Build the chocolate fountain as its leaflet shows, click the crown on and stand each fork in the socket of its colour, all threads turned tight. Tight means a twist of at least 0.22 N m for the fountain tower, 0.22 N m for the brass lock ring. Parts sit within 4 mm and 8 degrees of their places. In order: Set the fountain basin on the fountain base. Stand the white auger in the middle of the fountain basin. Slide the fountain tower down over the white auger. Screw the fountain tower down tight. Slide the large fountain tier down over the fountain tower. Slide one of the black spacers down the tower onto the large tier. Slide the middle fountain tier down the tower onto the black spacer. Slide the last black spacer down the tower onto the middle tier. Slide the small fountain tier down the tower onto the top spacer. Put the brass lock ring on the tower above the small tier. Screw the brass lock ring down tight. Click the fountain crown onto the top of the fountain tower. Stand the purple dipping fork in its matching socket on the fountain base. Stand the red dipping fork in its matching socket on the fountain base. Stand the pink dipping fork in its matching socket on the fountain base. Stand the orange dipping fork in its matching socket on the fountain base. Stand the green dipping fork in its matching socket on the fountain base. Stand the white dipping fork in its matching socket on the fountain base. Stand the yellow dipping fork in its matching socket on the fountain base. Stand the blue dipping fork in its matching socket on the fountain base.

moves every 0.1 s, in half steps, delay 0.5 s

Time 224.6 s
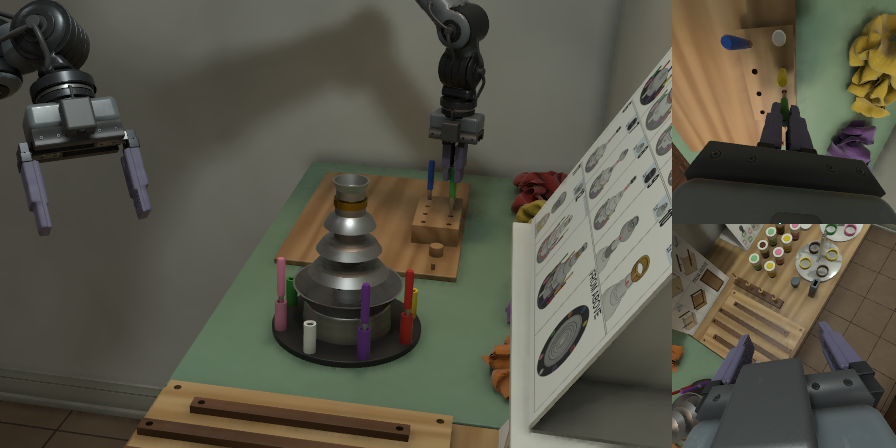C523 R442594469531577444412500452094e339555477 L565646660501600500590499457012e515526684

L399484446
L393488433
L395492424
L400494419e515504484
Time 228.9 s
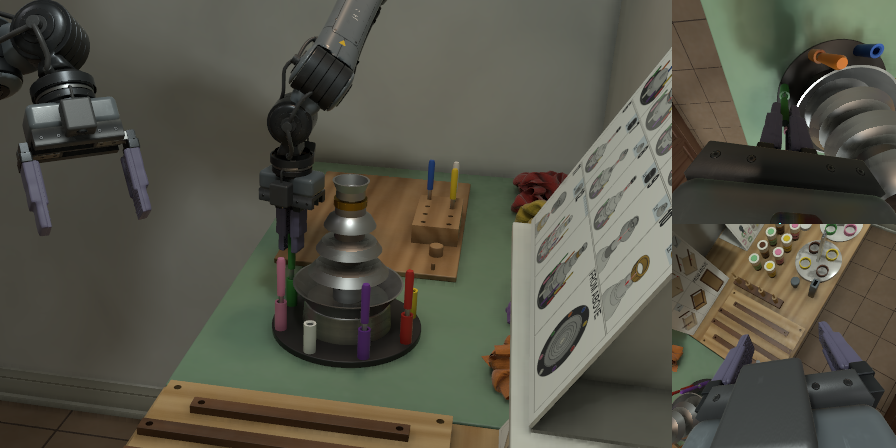C523 R442594469531577443412500452094e339555477 L490653582500600500590500457012e520549640

hold
hold
hold
hold
hold
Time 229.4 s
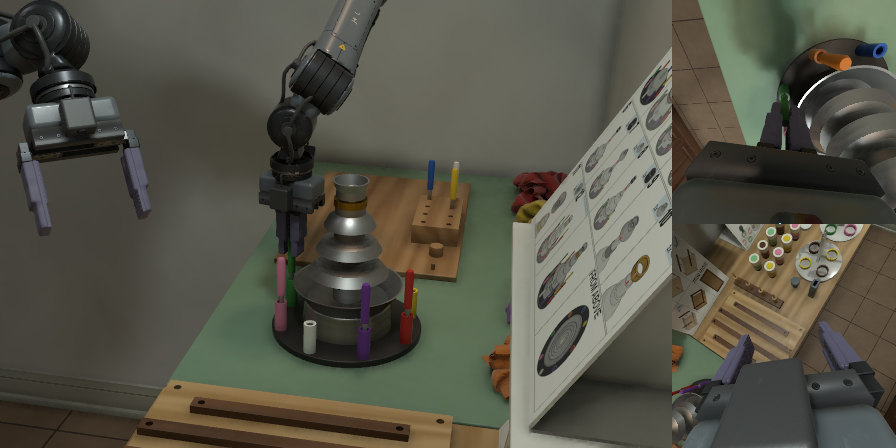C523 R442594469531577444412500452094e339555477 L489654582500600500590500457012e520550640

hold
hold
hold
hold
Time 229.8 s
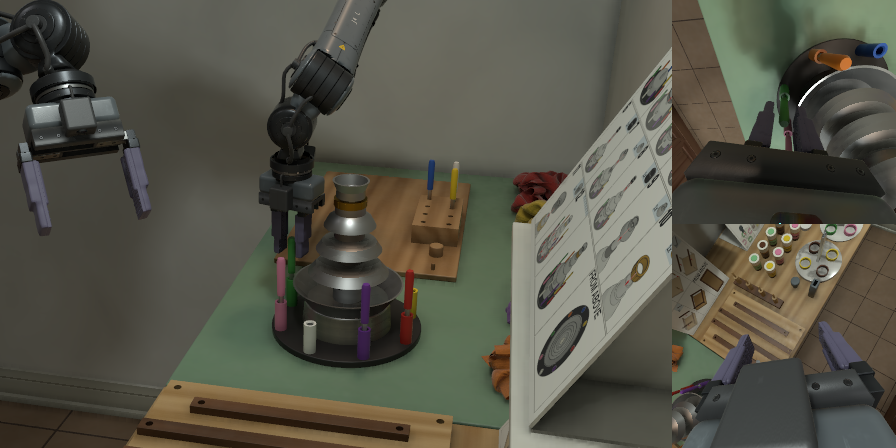C523 R442594469531577444412500452094e339555477 L489654582500600500590500457029e520550640

hold
L500480500
L501460502e512478501
L504456505
L509464509
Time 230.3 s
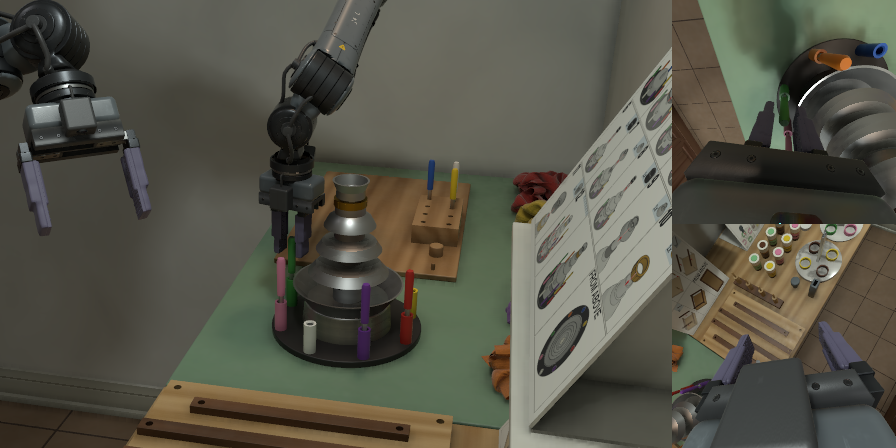C523 R442594469531577444412500452094e339555477 L489654582500600500590500457029e520550640

L524472531
L543478553500498500500
L563482576500494500500
L573486589500492500500
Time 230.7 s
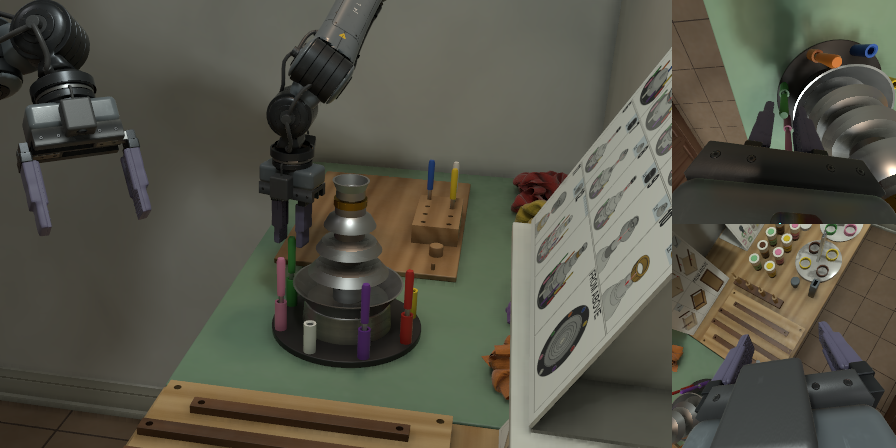C523 R442594469531577444412500452094e339555477 L490647582500600500590500457029e522546641

L579490597500492500500e486450602
L580494599500492500500
L582496598500492500500
L580496599500492500500
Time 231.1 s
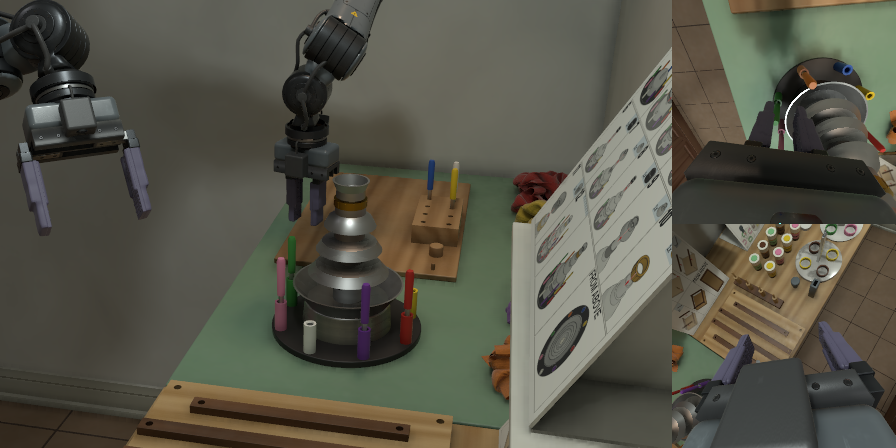C523 R442594469531577444412500452094e339556477 L499642593500600500591500459029e523539655

L581498601500490500500
L581498601500490500500
L581498597500490500500
L582500598502490499500e482476528
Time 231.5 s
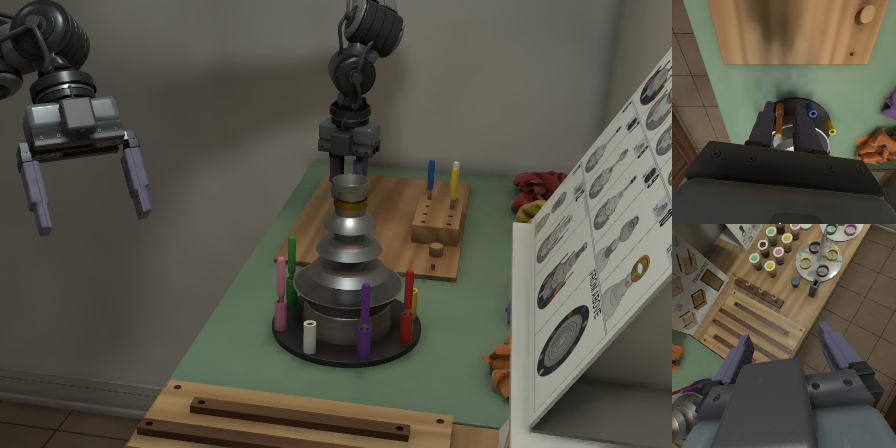C523 R442594469531577444412500452094e339556477 L517640615500600500593500464029e518529677

L580500599502490499500
L582498598499492498500
L580500599499492498500
L579500597500492500500
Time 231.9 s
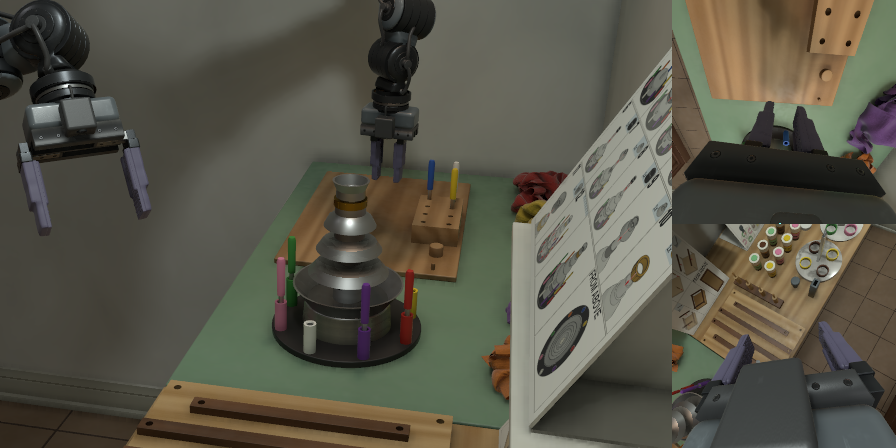C523 R442594469531577444412500452094e339556477 L533640635500600500596500471029e513524688

L573500589
L565500577502498499500
L547500557
L531500536
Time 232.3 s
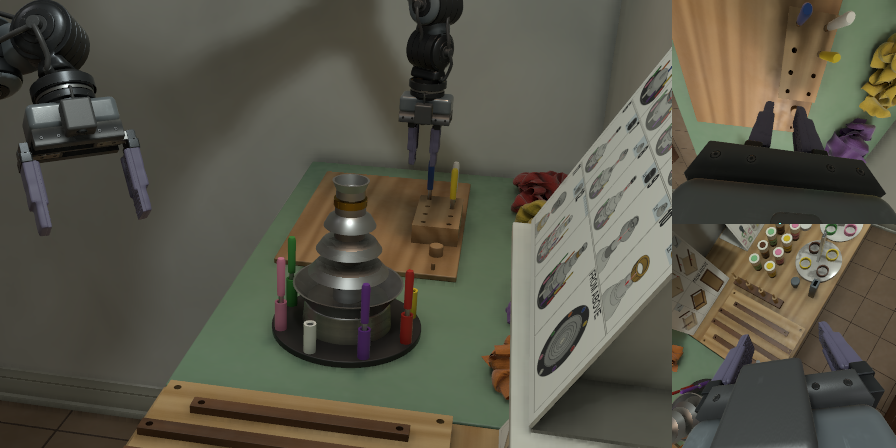C523 R442594469531577444412500452094e339555477 L553639660500600500598500478029e509521694

L513502518
hold
L500500500
hold
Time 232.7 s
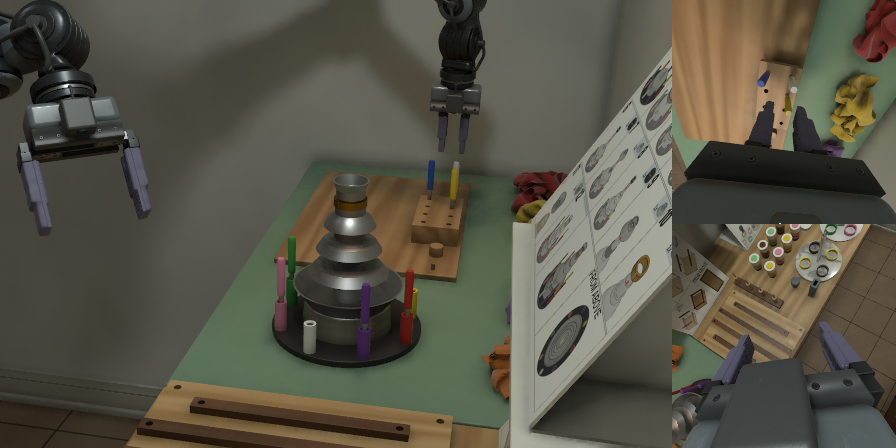C523 R442594469531577444412500452094e339555477 L567639676500600500598500481029e511522691

hold
hold
L500520500500498500500
L500540500
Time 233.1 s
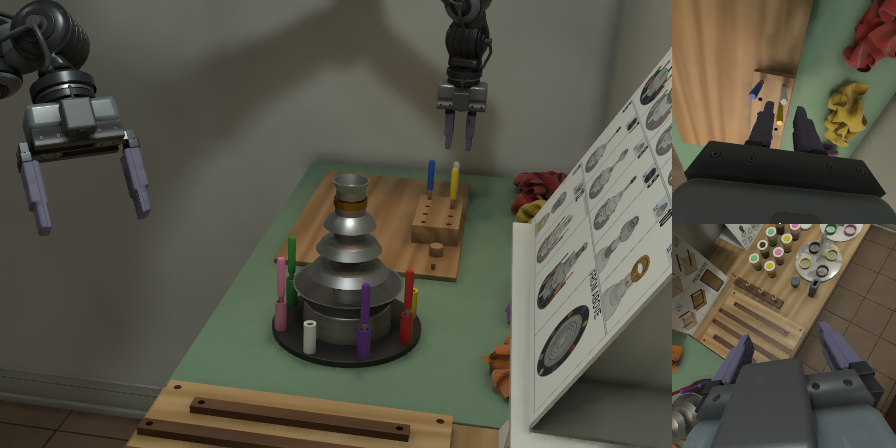C523 R442594469531577444412500452094e339555477 L569639680500600500598500481029e512523689

L497550499
L500552500e511528473
L500544500499500498500e509522478
L502528499
L498514501
L500504500
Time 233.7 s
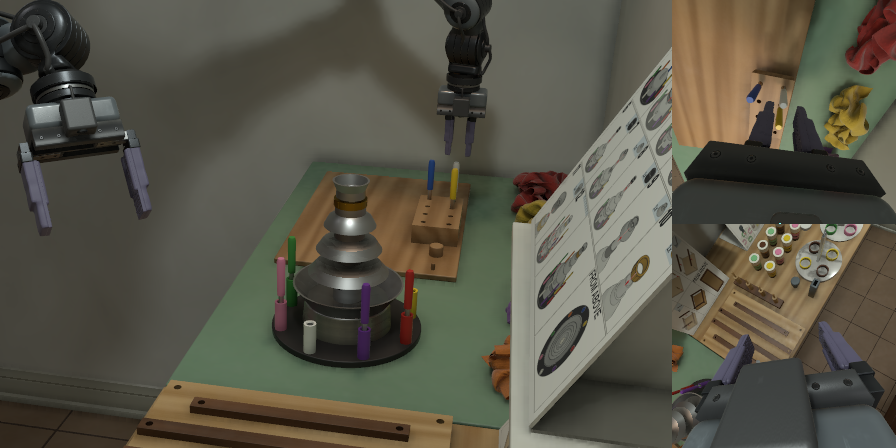C523 R442594469531577443412500452094e339555477 L569645680500600500598500481029e513528686

hold
L500500500500500500471
hold
hold
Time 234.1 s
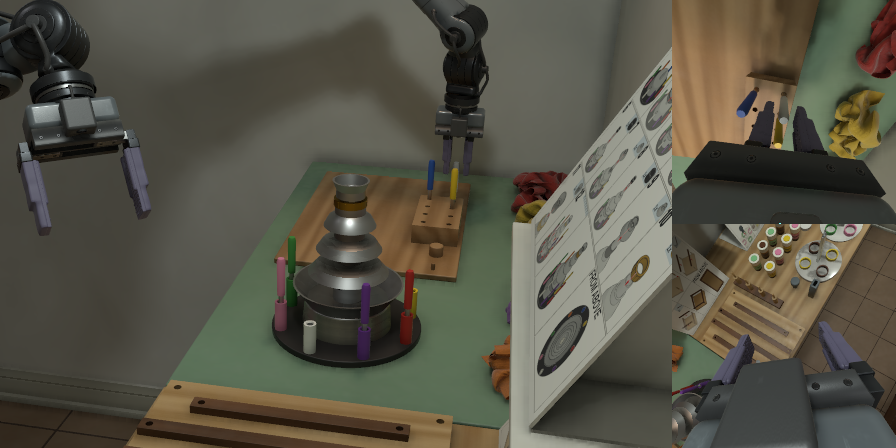C523 R442594469531577444412500452094e339556477 L569654680500600500598500481029e515531682

hold
hold
hold
hold
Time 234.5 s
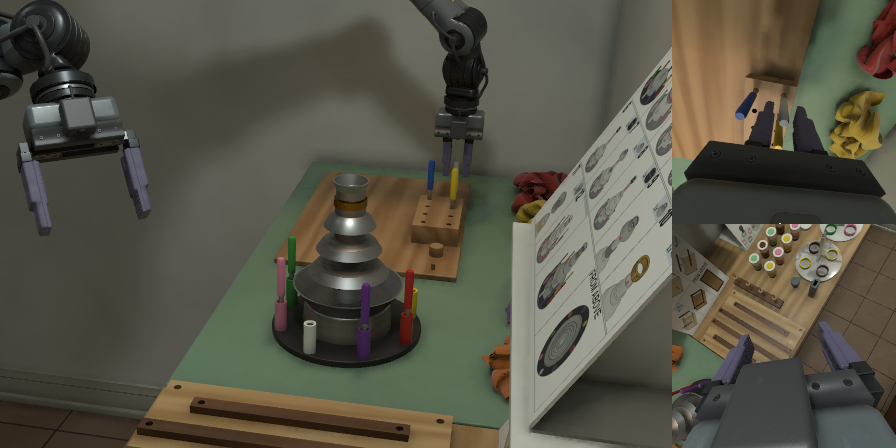C523 R442594469531577444412500452094e339556477 L569654680500600500598499481029e515532682

hold
L500480500
L500458500
L503442501
L500430500
L500414500500498500500
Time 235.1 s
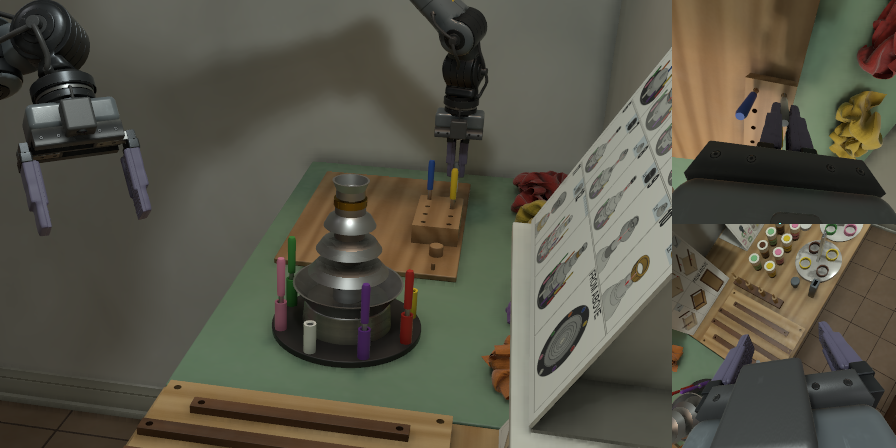C523 R442594469531577444412500452094e339556477 L569654680501600500598499481012e515532682

L499400498500496500500
L494400492501494502500
L486412484501494502500
L471432467499494503500
